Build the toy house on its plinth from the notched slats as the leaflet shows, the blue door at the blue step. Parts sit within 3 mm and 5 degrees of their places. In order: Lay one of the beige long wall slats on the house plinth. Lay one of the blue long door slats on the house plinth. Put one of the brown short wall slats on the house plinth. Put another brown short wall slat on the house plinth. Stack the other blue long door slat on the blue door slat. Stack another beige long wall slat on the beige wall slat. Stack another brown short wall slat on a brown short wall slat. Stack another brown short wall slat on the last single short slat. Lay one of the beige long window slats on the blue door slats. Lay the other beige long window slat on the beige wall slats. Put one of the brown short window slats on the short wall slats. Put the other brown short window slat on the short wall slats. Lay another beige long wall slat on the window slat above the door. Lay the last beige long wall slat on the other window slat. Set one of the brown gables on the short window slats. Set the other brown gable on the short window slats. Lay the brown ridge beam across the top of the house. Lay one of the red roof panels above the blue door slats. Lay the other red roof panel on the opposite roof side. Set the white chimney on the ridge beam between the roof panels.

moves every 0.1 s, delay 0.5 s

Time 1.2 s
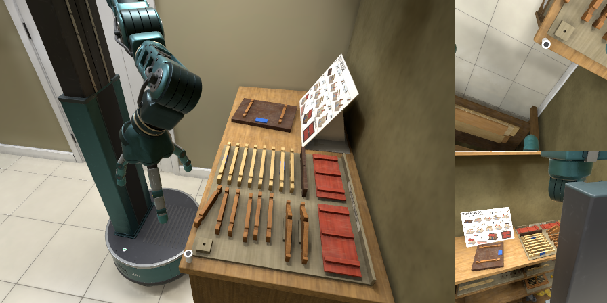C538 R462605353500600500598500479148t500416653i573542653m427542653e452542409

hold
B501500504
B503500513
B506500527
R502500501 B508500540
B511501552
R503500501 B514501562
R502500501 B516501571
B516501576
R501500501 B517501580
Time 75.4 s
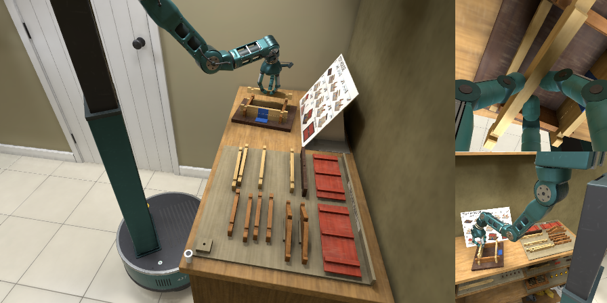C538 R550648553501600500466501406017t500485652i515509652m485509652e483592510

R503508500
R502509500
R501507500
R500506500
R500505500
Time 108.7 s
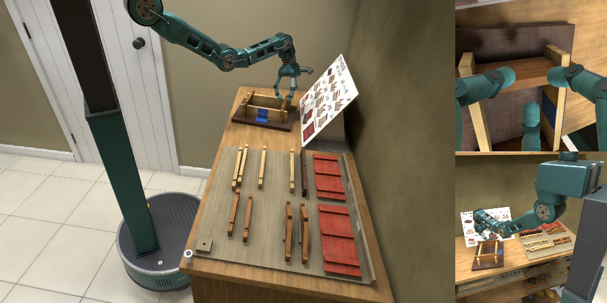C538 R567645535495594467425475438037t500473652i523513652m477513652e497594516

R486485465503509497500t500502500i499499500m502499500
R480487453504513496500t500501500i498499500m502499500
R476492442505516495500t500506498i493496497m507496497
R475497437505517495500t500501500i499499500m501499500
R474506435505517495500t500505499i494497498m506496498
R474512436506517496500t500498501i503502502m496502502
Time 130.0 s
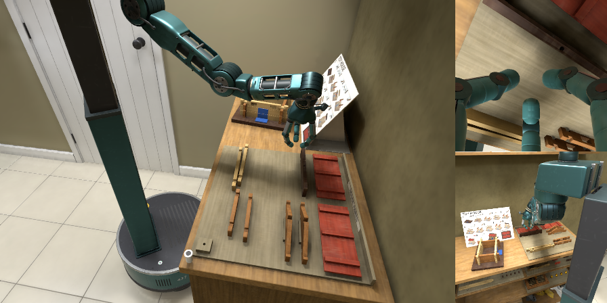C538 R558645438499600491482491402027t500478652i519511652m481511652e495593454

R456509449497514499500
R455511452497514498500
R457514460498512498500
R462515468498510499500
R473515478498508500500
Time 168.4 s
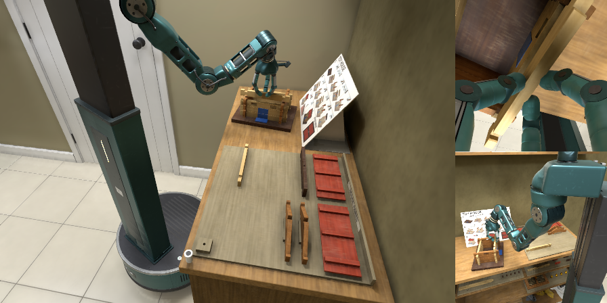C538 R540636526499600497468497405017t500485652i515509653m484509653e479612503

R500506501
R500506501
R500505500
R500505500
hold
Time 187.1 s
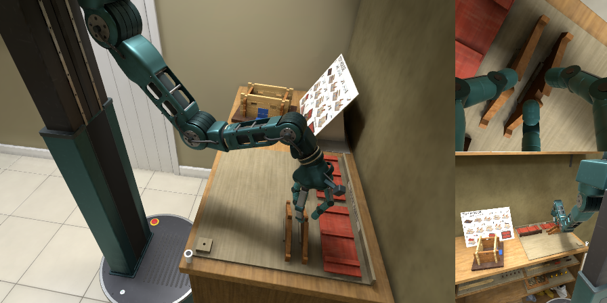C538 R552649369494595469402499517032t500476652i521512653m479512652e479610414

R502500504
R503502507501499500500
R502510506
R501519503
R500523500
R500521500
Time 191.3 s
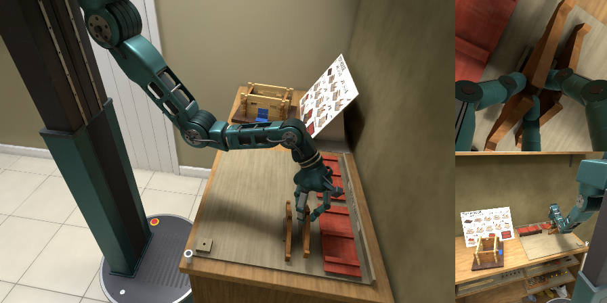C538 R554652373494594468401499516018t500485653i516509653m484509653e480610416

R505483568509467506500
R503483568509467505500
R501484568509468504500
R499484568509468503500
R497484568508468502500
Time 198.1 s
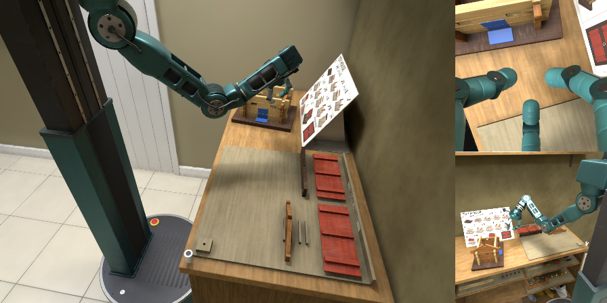C538 R547624486515591538548526416033t500475653i521512652m479512653e488605440

R503507434501517508500
R501507434501517508500
R499507434501517508500
R498507435500517509500
R497507435500516509500
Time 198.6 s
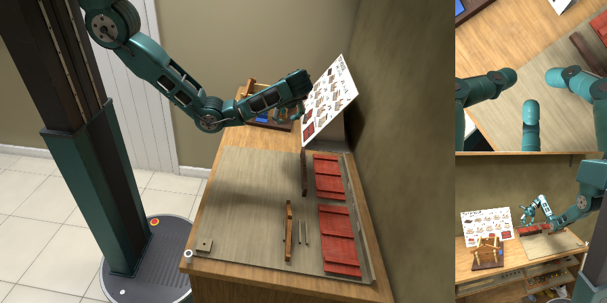C538 R552627453513592536516533407033t500475653i521512652m479512653e486606423

R495507434500516509500
R492507434501517509500
R490508435501519508500
R489508437501520507500
R489511443500518507500
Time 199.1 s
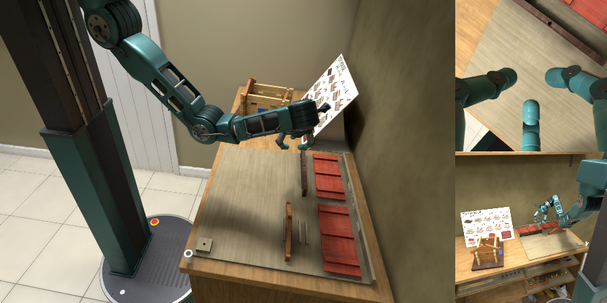C538 R552631419510594534482535408033t500475653i521512652m479512653e485602407

R490513451500515506500
R492514465500511504500
R495514478500507502500
R498510490499504501500
hold
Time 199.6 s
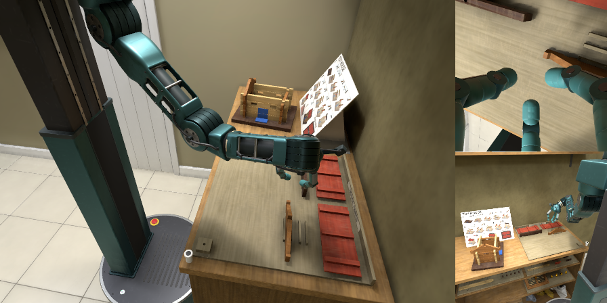C538 R547635385507594534449533421033t500475653i521512652m479512653e482595390

hold
hold
hold
hold
R500504500e501503499
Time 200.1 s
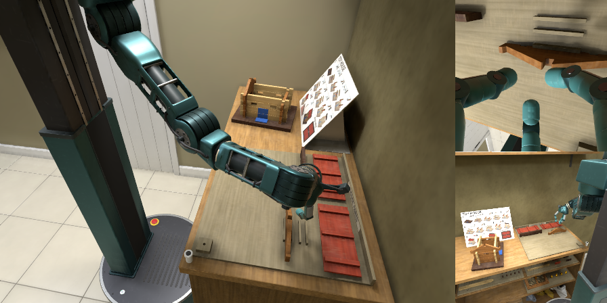C538 R544641372506594534436530429033t500475653i521512652m479512653e481591385

R500511500e501510499
R500518500e500517499
R500521500e500520499
R500518500e500519499
R500510500e500512499
R500502500e500504499
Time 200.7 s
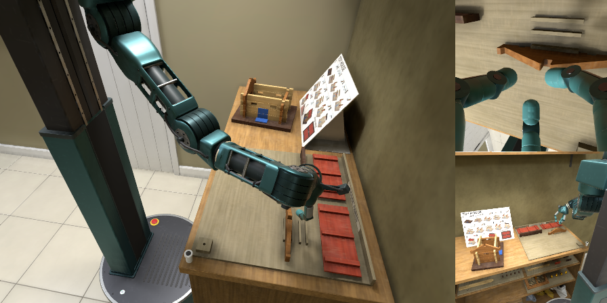C538 R544643372506594533436529429033t500475653i521512652m479512653e481593385

Re500500499
hold
hold
R500510501
R500520502501500500500
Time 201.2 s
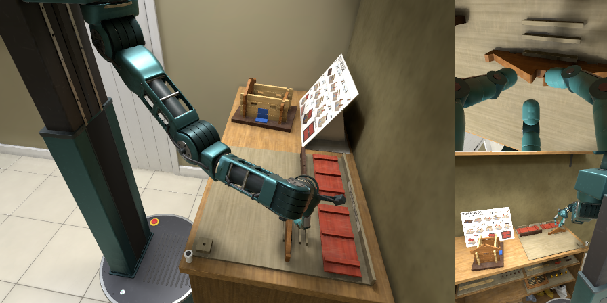C538 R544651372506594533436529429033t500475653i521512652m479512653e481600385

R500524502
R501521500
R500516500
R499511500
hold
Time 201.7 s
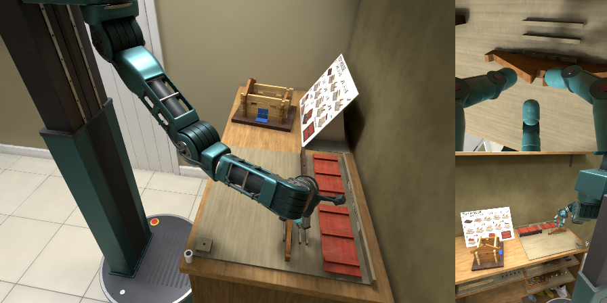C538 R544653372506594533436530429033t500475653i521512652m479512653e481600385

hold
hold
Rt500506500i496498501m504498501
Rm508495497
Rt500506500i496498500
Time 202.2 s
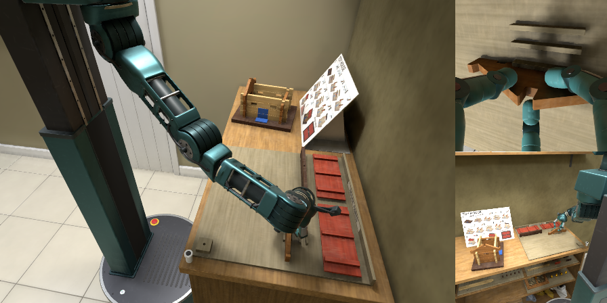C538 R544662373506594534436530429033t500475653i521512652m479512653e482598384

Ri496498499m508495496
Rm508496496
Rt500502499i497498499
R500500500t500503499i496497499m507496496
Ri494497498
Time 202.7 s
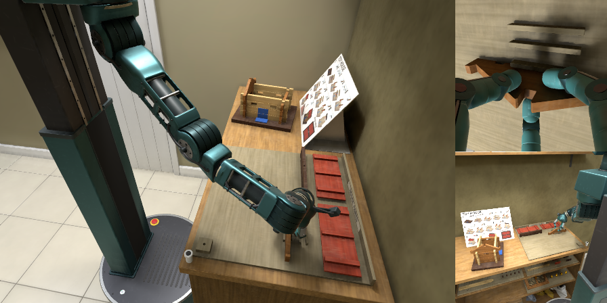C538 R544662372506594534436530429022t500481653i518510653m485509651e482598384

Rt500504498i493496497
Rt500504498
hold
hold
R500497500
R500493500
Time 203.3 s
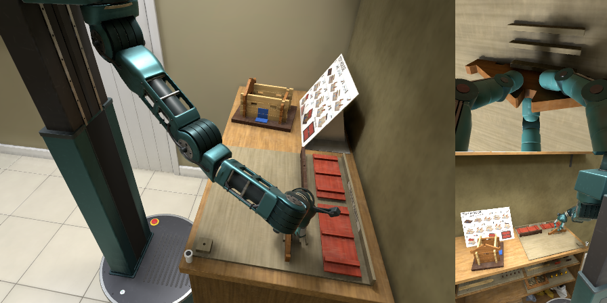C538 R544662372506594534436530429018t500482653i515509653m486508650e482598384

R500489500
R500486500
R500485500
R499487501
R499492501
hold
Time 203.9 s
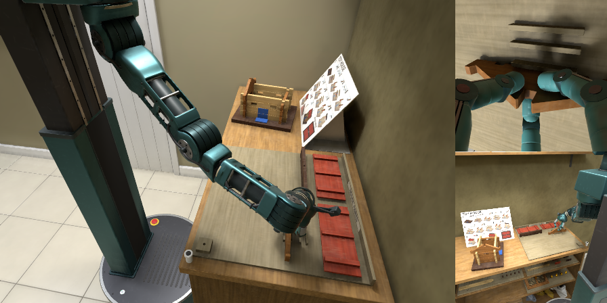C538 R544660372507594534436530429017t500483652i514508652m486508650e481599385

hold
hold
R500497499
R500491500e501490499
R500483500e501480500
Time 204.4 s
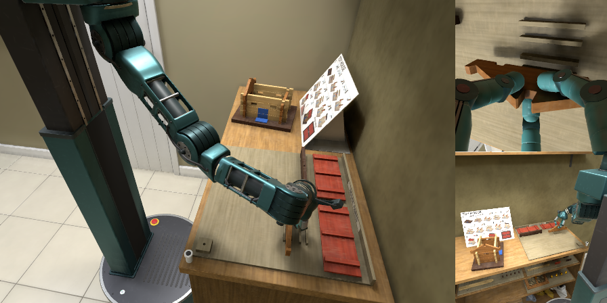C538 R544654373507594534436530429016t500483652i514508652m486508650e481601385

R500476500e501474500
R500472500e501475500
R500471500e501477500
R500473500e500478500
R500480501e500478500
R500488500e501481500
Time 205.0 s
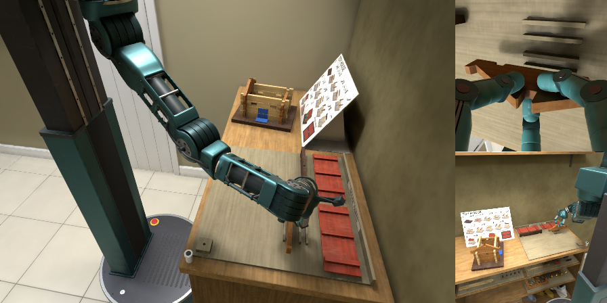C538 R544649372506594534436530429016t500483652i514508652m486508650e481594385

hold
hold
R500500500
hold
hold
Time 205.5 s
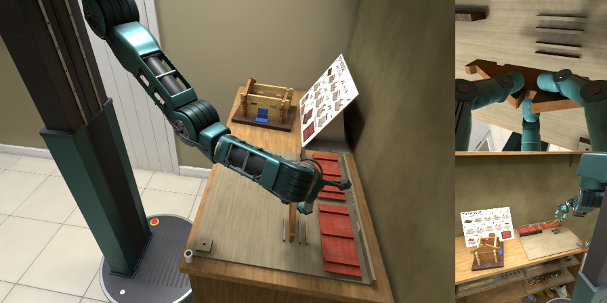C538 R544636372506594534436530429016t500483652i514508652m486508650e481583385

R501493509
R502487519
R505484534
R507486546500501501500
R508489557500502501500
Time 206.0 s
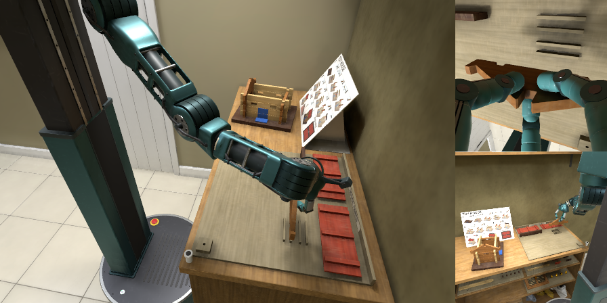C538 R544636372506594534436530429016t500483652i514508652m486508650e481582385

R509491563500502500500
R509492566
R510493565500501500500
R509494565501502500500
R509494565501502500500
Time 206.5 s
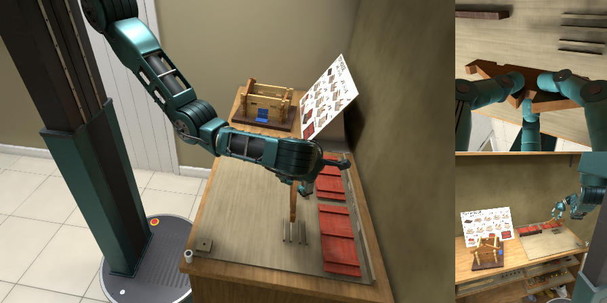C538 R546630387506594534435529430016t500483652i514508652m486508650e479593397

R509494565500502500500
R510493565
R510493565500502499500
R509494565
R509494565501502500500
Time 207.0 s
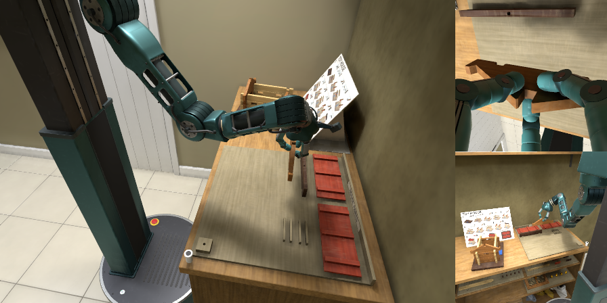C538 R551627421507594533433529432016t500483652i514508652m486508650e478602415

R510493565501502500500
R510493565
R509493565500501499500
R509494564500502499500
R509496565
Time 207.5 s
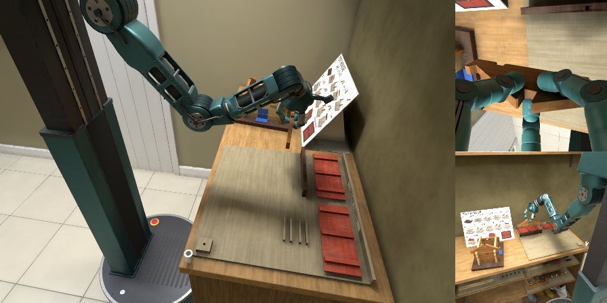C538 R556624455508594532431529433016t500483652i514508652m486508650e480603431

R509497565500502500500
R510499565500502499500
R510503564501502499500
R509508562501502499500
R508512555
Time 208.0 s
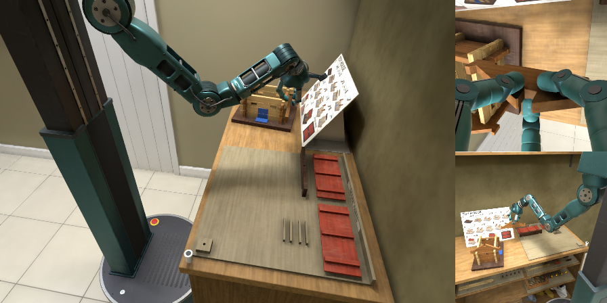C538 R560621488509594532429529436016t500483652i514508652m486508650e484598447

R507514546500501499500
R505514531500501499500
R503513518
R502508507
R501503502
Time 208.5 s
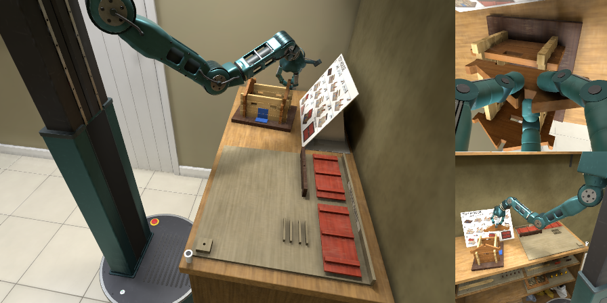C538 R565622522510594532427529438016t500483652i514508652m486508650e489587465

hold
hold
R500504499500501499500
R501507499
R500509500
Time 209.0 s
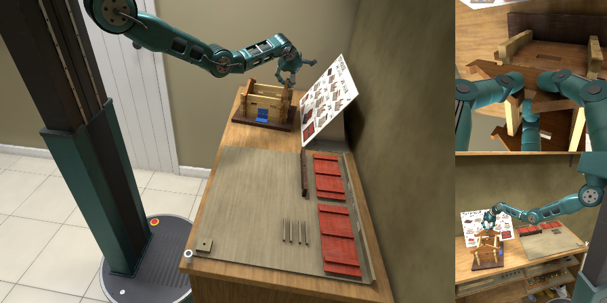C538 R567628534511594532427529438016t500483652i514508652m486508650e491580471

R500507500
R500507500
R500505500
R500504500
R500504500
